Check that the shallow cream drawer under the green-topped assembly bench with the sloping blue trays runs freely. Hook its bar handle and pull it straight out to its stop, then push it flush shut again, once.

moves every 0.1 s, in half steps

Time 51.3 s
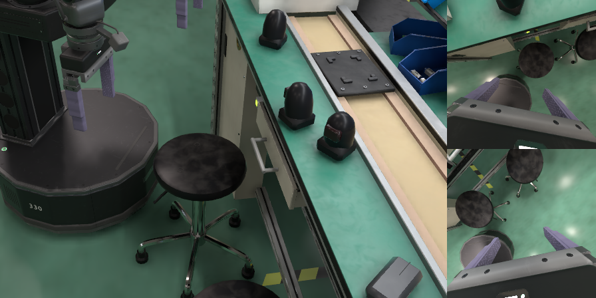C540 R444654457500600500471500404110e394541509 L487648554500600500471500404110e450542620

R499498503500500500460 L499498503
R513498503503504496460
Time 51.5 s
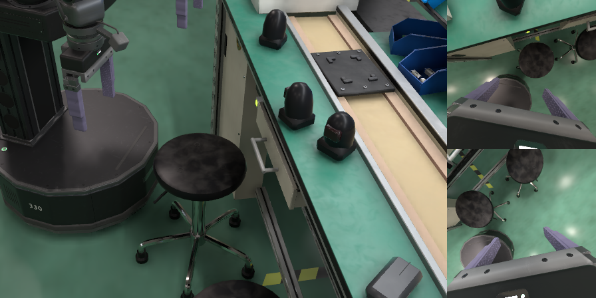C540 R444654457500600501471501404110e394541509 L487648554500600500471500404110e450542620

R534500506505512493460
R555504508508522489500
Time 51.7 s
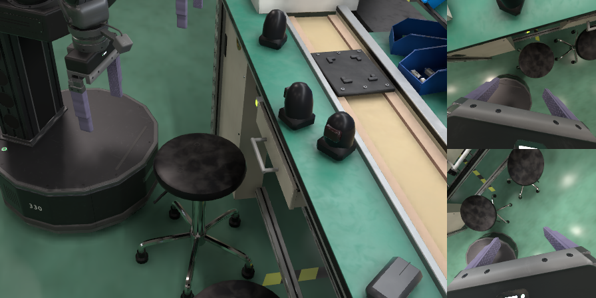C540 R449655457503600503465504406105e396542508 L487648554500600500471500404110e450542620

R574506510513528485500
R581506511514530484460
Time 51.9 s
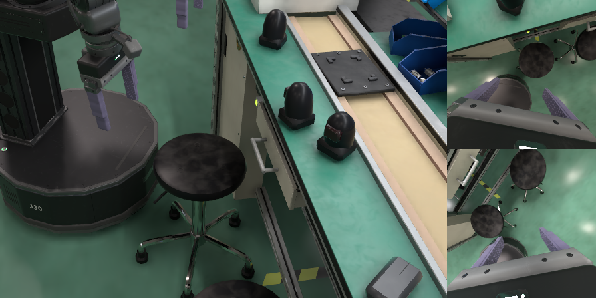C540 R458656458509599508455511411087e399544506 L487648554500600500471500404110e450542620

R583508510514532482460
R583508510514532482460
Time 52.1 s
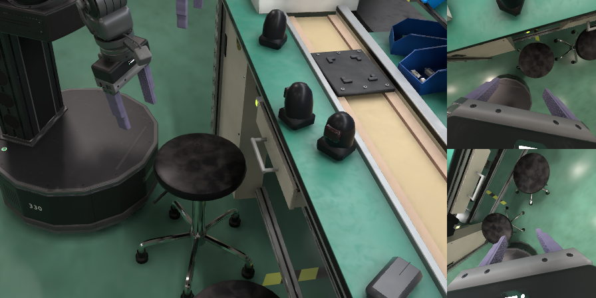C540 R467657459517598512445519419069e402547503 L487648554500600500471500404110e450542620

R582508509514530482460
R583510510515530481460
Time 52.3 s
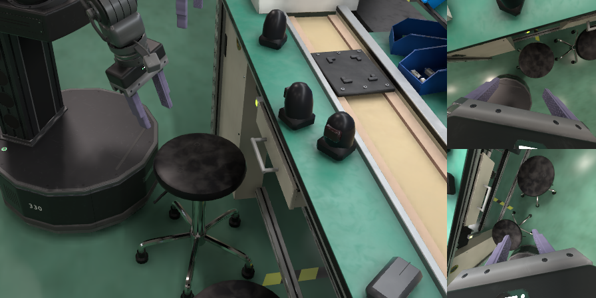C540 R477658460524596515438527427051e405550501 L487648554500600500471500404110e450542620

R583512510515532481500
R582512509514532482500
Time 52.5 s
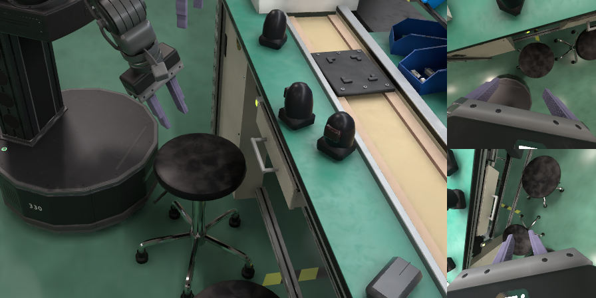C540 R486660461532593517431535437033e408554499 L487648554500600500471500404110e450542620

R582512509514530482500
R580516510514530482500
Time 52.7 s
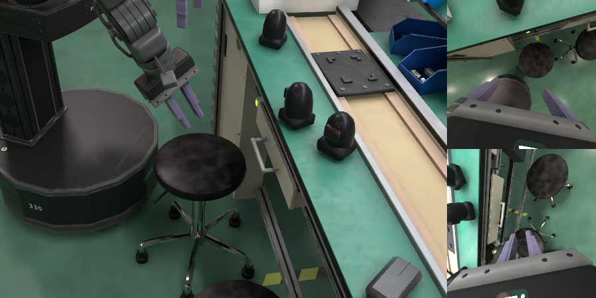C540 R493661462538591518428541444025e411557498 L487648554500600500471500404110e450542620

R580520508514532482500
R580524508514532482500
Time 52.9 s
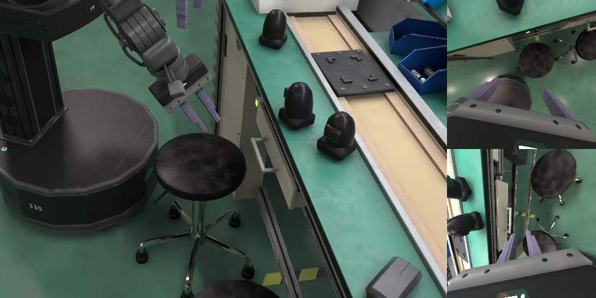C540 R504664463548586518424550459025e414561496 L487648554500600500471500404110e450542620

R576528510514532482500
R567528509512530483500
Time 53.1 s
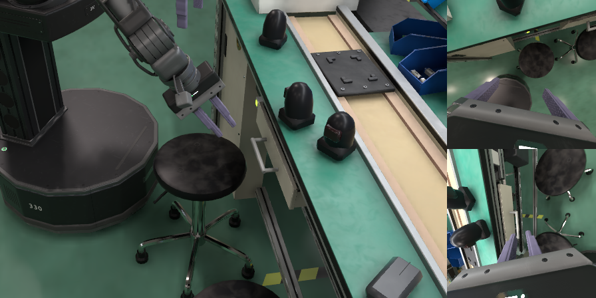C540 R512668464555582516423557471025e416565495 L487648554500600500471500404110e450542620

R557528508511526486500
R541524507508520489500
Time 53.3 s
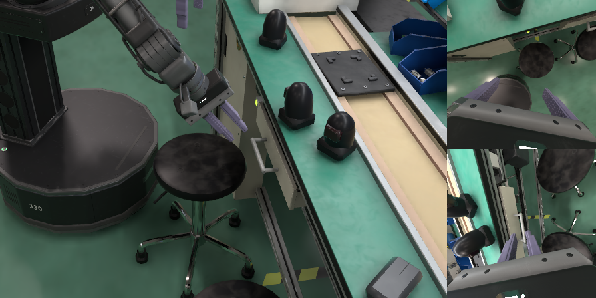C540 R518671464560579514424561481025e418569494 L487648554500600500471500404110e450542620

R522518505505512491500
R511510504502506495500
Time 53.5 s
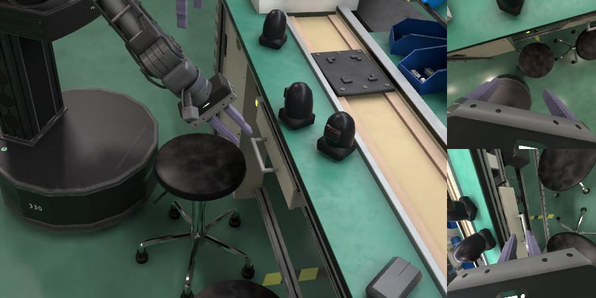C540 R520673464562577513424564484025e419571493 L487648554500600500471500404110e450542620

R504504503
R502498504499502498500
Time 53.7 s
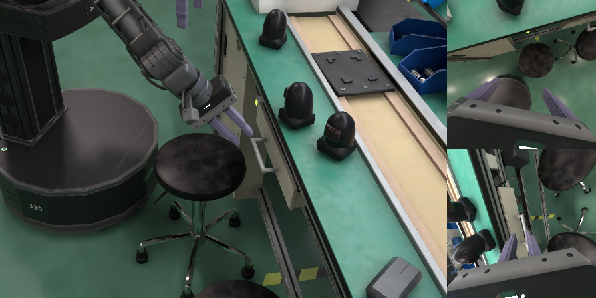C540 R521673464563577513425564485025e419572492 L487648554500600500471500404110e450542620

hold
R498496501
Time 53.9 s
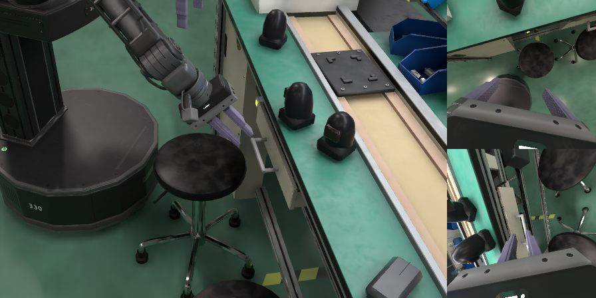C540 R521674465563577512425564485025e419572492 L487648554500600500471500404110e450542620

hold
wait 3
R497496504
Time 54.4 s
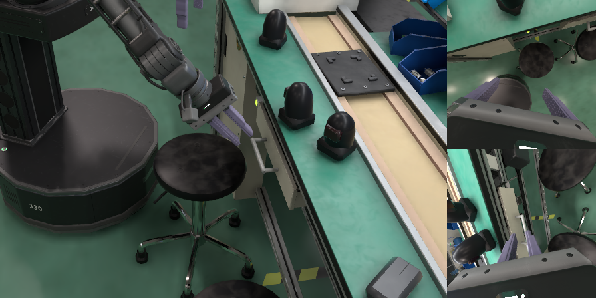C540 R521673464563577512425564485025e419572492 L487648554500600500471500404110e450542620

hold
R499496503
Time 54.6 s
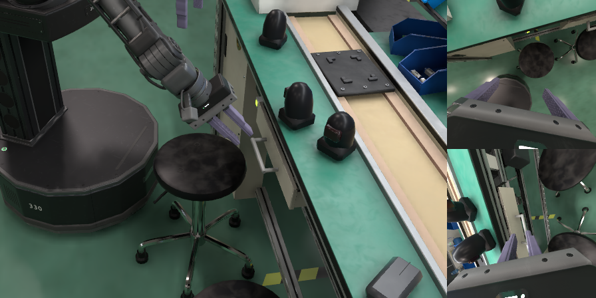C540 R521673465563577512425564485025e419571492 L487648554500600500471500404110e450542620

hold
hold
R508518507
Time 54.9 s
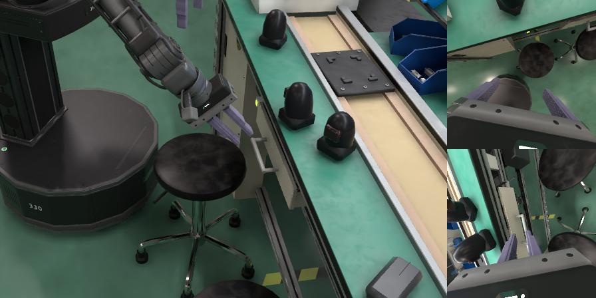C540 R521673465563577512425564485025e419571492 L487648554500600500471500404110e450542620

R519542515500502500500
R526554521
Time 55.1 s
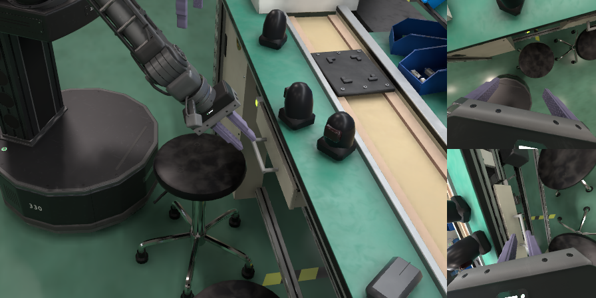C540 R523678466563577512425564486025e421575492 L487648554500600500471500404110e450542620

R528554522
R532550520
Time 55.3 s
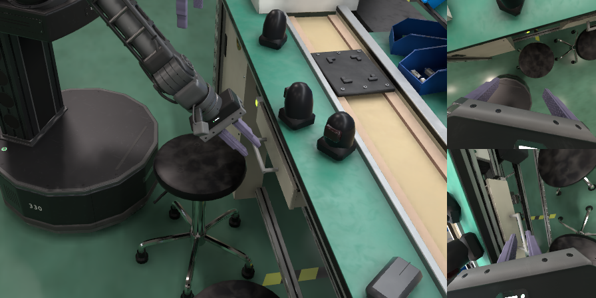C540 R527686469563577512425564486025e424580492 L487648554500600500471500404110e450542620

R532544515
R525532510
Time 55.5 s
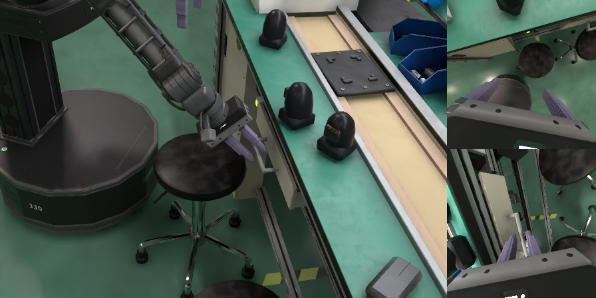C540 R531691470563577512425564486025e428585492 L487648554500600500471500404110e450542620

R517520507
R509510505
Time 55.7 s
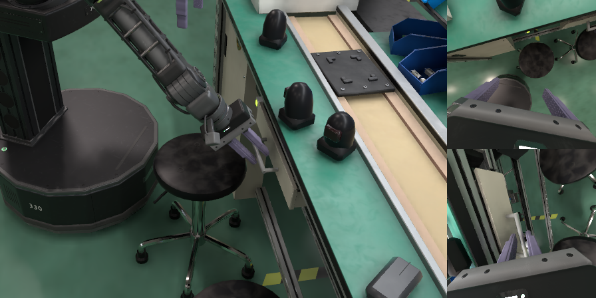C540 R532693471563577512425564486025e429588493 L487648554500600500471500404110e450542620

R504504503
hold
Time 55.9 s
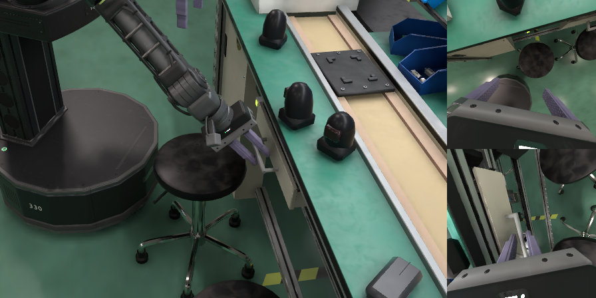C540 R533693471563577512425564486025e430589493 L487648554500600500471500404110e450542620

hold
R499498503500502500476
hold
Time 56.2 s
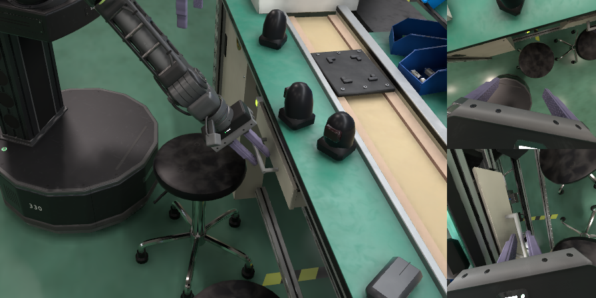C540 R533693471563577512425564486025e430588493 L487648554500600500471500404110e450542620

hold
R498496501
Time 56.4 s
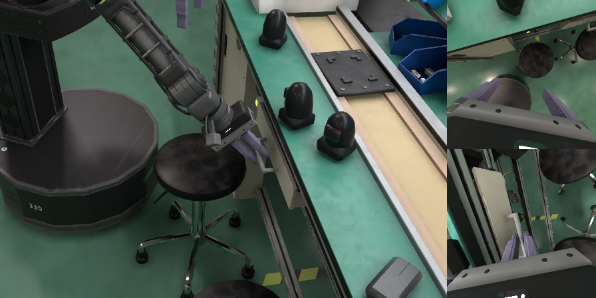C540 R533693471563577511424564487015e430588493 L487648554500600500471500404110e450542620

hold
hold
hold
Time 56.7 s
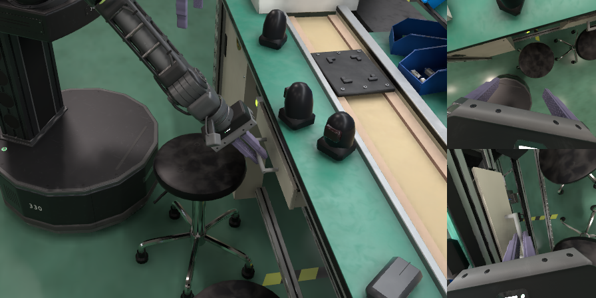C540 R533693471563577511424564486010e430588493 L487648554500600500471500404110e450542620

R491496500
R481496498
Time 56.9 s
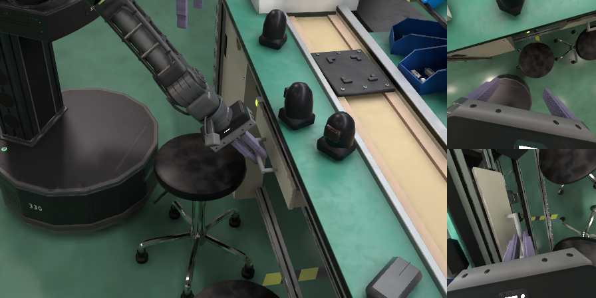C540 R532693471563577511425564486010e430588493 L487648554500600500471500404110e450542620

R466496494500500500500
R454496493
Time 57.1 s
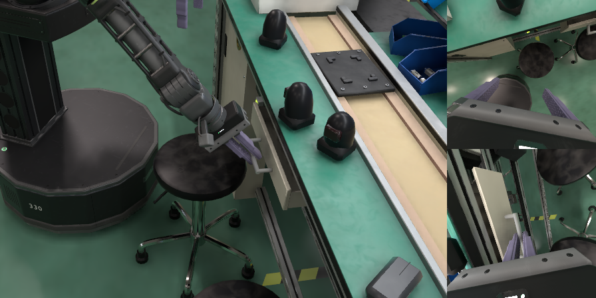C540 R528693470563576511425564486010e427587491 L487648554500600500471500404110e450542620

R445496492
R440496491
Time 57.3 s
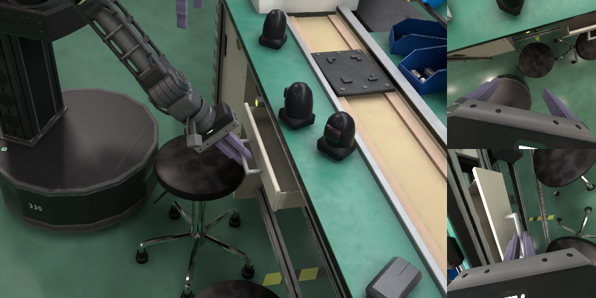C540 R524693469564576511425565486010e422585489 L487648554500600500471500404110e450542620

R439496490
R440496491
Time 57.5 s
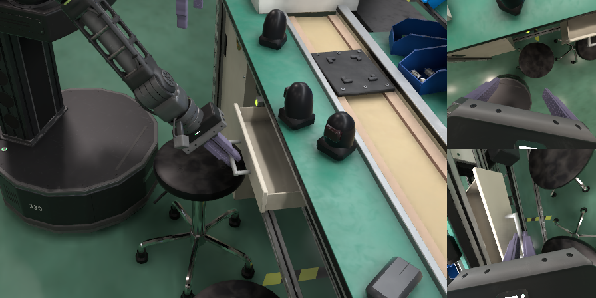C540 R516693468564576511425565486010e417583487 L487648554500600500471500404110e450542620

R447496492
R457496494
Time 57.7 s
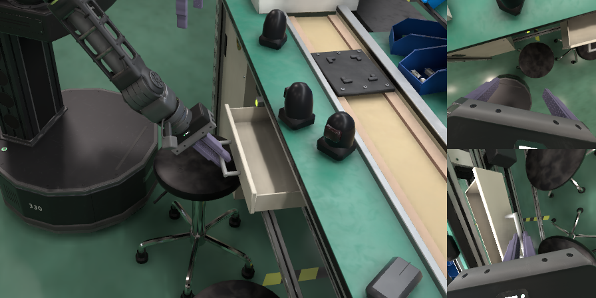C540 R510693467564576511425565486010e413582485 L487648554500600500471500404110e450542620

R467496496
R472496498
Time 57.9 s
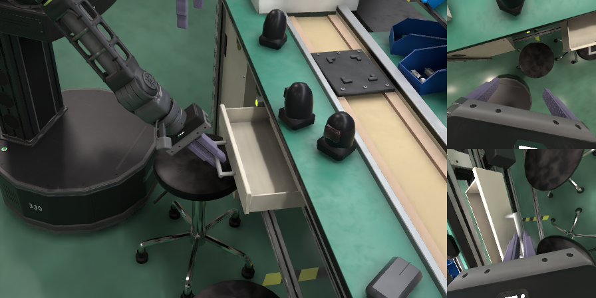C540 R509693466564576511425565486010e410581484 L487648554500600500471500404110e450542620

R472496498
R468496498
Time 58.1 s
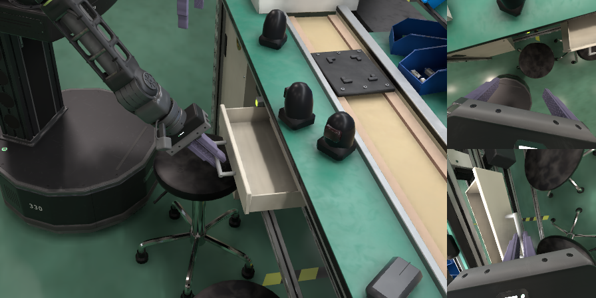C540 R509693466564576511425565486010e410581484 L487649554500600500471500404110e450542620

R467496496
hold
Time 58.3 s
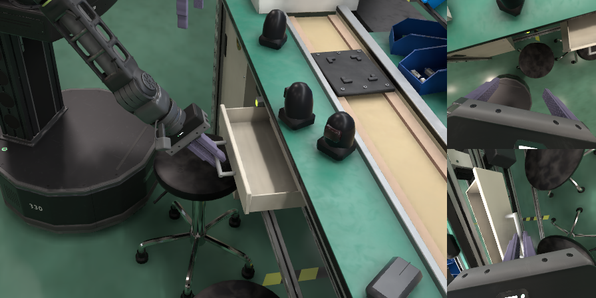C540 R508693466565575511426566486011e409581484 L487648554500600500471500404110e450542620

R467498496
hold
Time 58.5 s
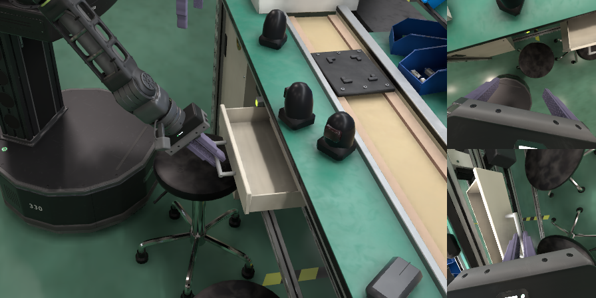C540 R508693466565575512426566486011e409581484 L487648554500600500471500404110e450542620

R469500495
R483500497
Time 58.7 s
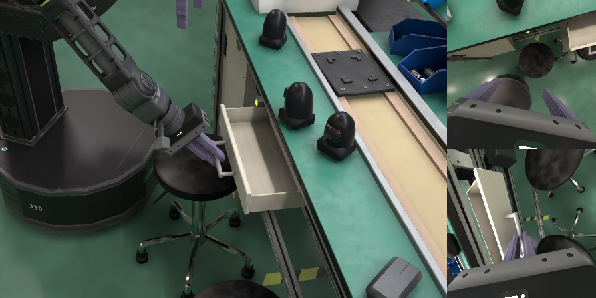C540 R508693466565575512426566486010e408581483 L487648554500600500471500404110e450542620

R503500501
R527500505
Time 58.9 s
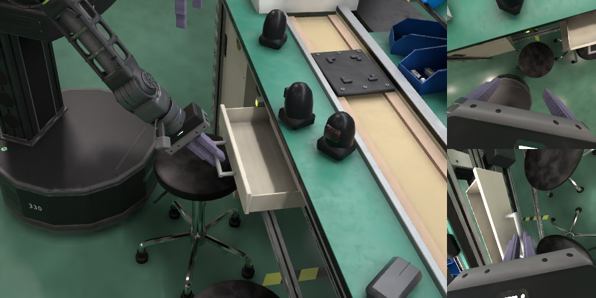C540 R508693466564576512425565486010e410581484 L486648554500600500471500404110e450542620

R553500507
R571500512
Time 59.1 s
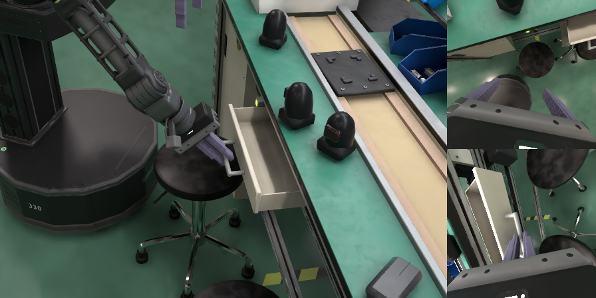C540 R515693468563576512425564486010e415582486 L487648554500600500471500404110e450542620

R571500514
R566500512
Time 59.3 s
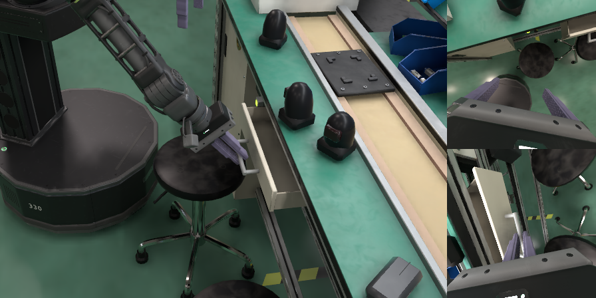C540 R523693469563577512424564486010e421584489 L487648554500600500471500404110e450542620

R558500509
R548500507
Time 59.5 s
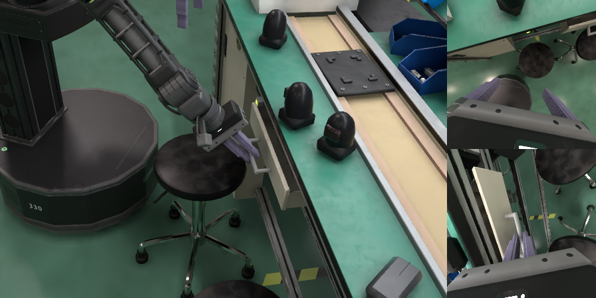C540 R528693470563577513424564486010e427586491 L487648554500600500471500404110e450542620

R538500506
R531500505
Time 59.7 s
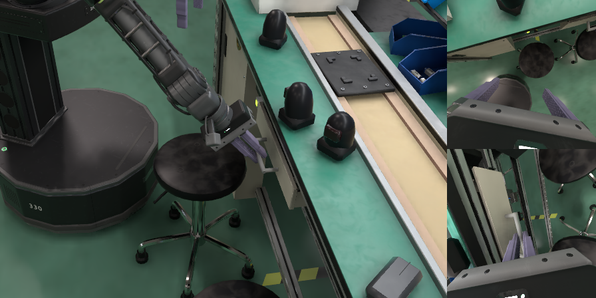C540 R532693471563577513424564486011e430588493 L487648554500600500471500404110e450542620

R527500505
R533500504 L500500500
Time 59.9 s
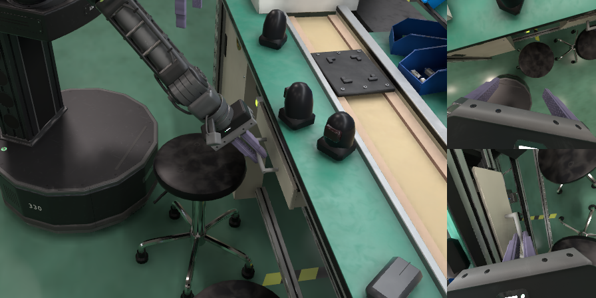C540 R532693471562578512423563486011e431589494 L486648554500600500471500404110e450542620

R536500505 L503500501
R522498505 L504500503
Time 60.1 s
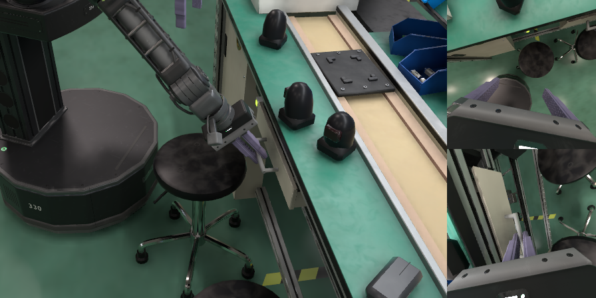C540 R532693471561578512423562486011e432589495 L486648554500600500471500404110e450542620

R508496503
R505496502
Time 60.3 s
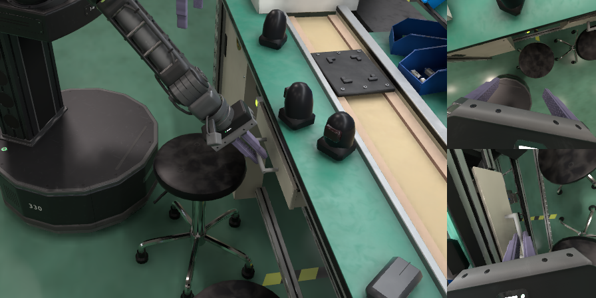C540 R532693471562578512424563486010e431588494 L487648554500600500471500404110e450542620

R505496502
R505496502
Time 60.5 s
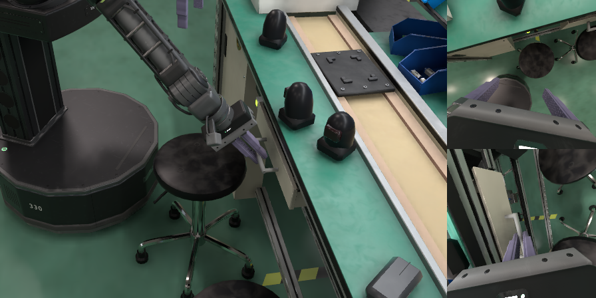C540 R532693471562577512424563486010e431588494 L487648554500600500471500404110e450542620

L498498501
R506496504499500498513
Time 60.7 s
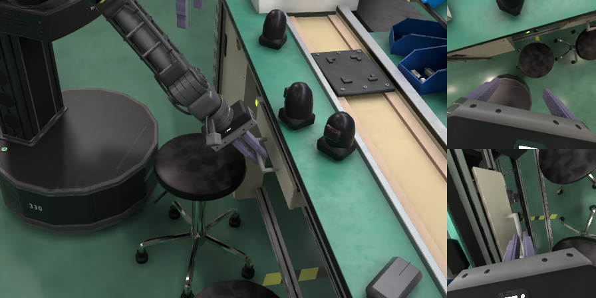C540 R532693471562577512424563486010e430588494 L487648554500600500471500404110e450542620

hold
hold
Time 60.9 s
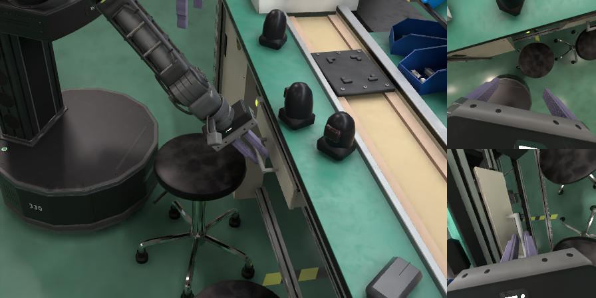C540 R533693471563577512424564486016e431588494 L487648554500600500471500404110e450542620

hold
R496496502
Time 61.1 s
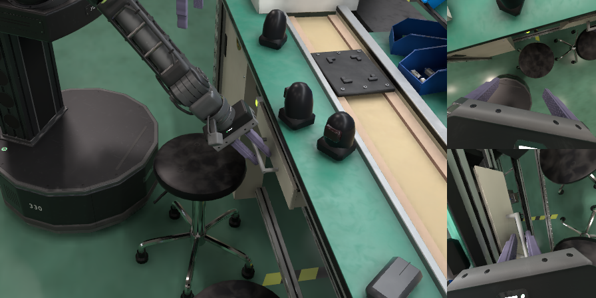C540 R533693471563577512424564486023e431589494 L487648554500600500471500404110e450542620

R488488499
R479476499
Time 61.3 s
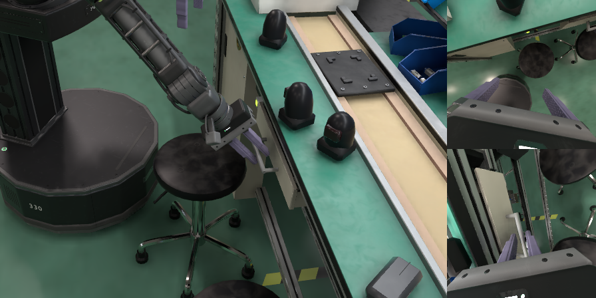C540 R532692470563577511424564486023e430587493 L487648554500600500471500404110e450542620

R469462495
R457450494
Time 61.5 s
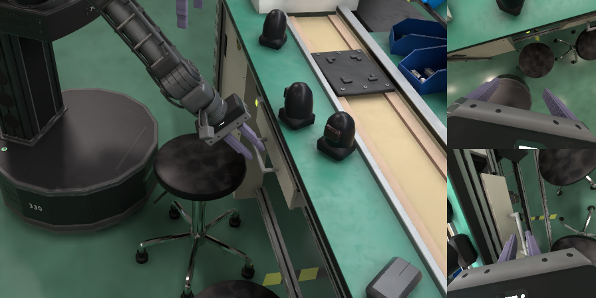C540 R528687469563577511424564486023e427583492 L487648554500600500471500404110e450542620

R450442493
R443438492
